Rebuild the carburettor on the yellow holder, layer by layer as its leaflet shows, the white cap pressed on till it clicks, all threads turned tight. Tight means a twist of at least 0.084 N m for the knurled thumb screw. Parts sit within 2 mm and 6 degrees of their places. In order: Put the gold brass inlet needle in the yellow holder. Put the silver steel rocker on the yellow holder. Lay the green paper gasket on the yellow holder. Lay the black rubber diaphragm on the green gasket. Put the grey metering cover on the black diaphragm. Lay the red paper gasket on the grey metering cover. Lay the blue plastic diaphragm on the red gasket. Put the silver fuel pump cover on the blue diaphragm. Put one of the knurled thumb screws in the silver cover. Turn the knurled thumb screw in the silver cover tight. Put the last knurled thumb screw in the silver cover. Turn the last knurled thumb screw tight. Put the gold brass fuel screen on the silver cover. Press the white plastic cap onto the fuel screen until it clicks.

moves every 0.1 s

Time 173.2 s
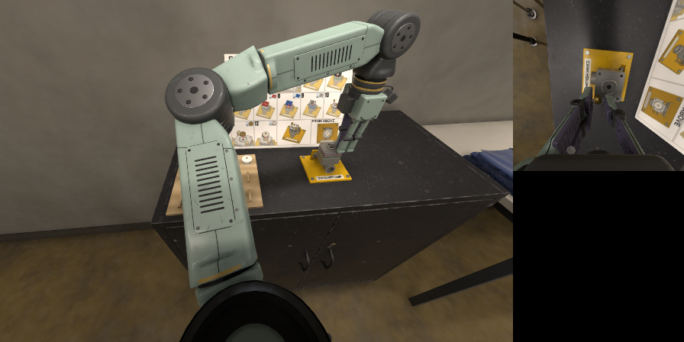C545 R561577354499600500472500596019e479536324

R500499499501446500500
R500500499500446500500e500500501
R500500500500445500500e499500500
R500501500500444500500e500505502
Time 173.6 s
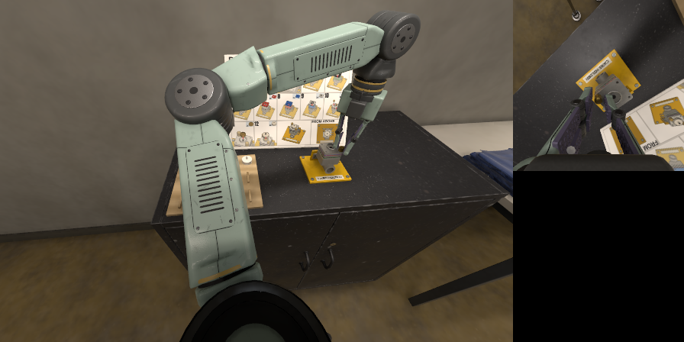C545 R561577354499600500413500549019e479536324

R500500500500445500500e499500499
R500500499500446500500e499503501
R500499500501445500500e499499500
R500500500501445500500e500498499
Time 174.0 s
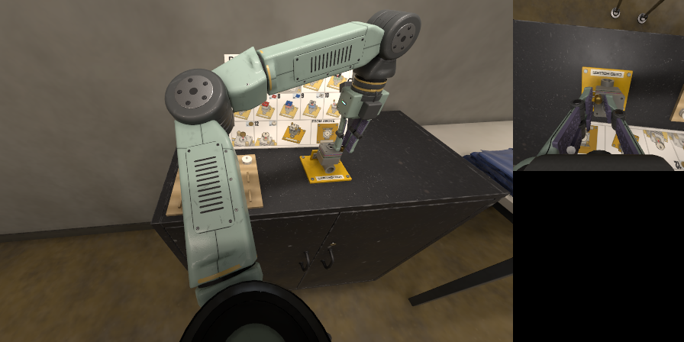C545 R561577354500600500404500473019e478537324

R500500500500445500500e500499499
R500500499500445500500e500501500
R500500500500445500500e500502501
R500500500500446500500
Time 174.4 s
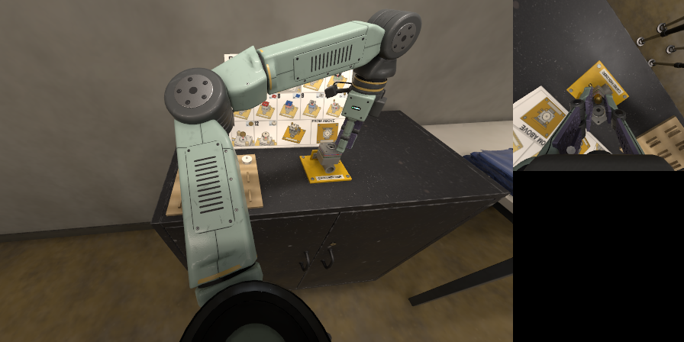C545 R561577354500600500451500413019e478536324

R501500500500456500500
R500499500500478500500
R500500500
hold
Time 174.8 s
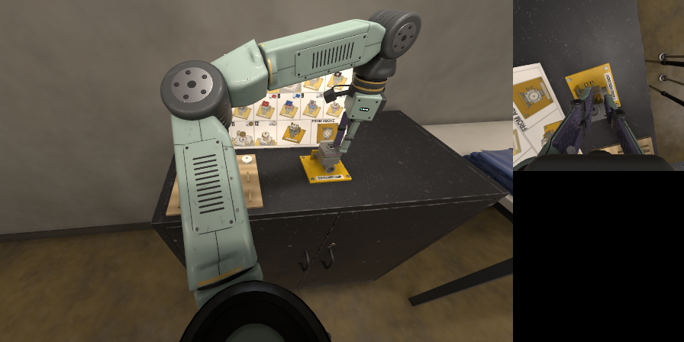C545 R561577354500600500478500402019e478533323

R500500500500500500500
hold
hold
R500500500500500500481
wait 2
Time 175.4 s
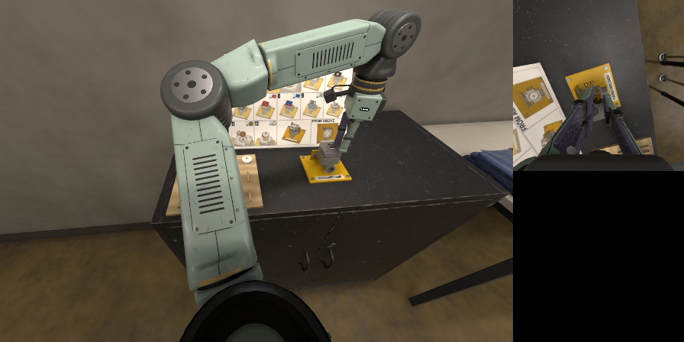C545 R561577354500600500478500402012e478533323

hold
hold
hold
R500500500500512500500
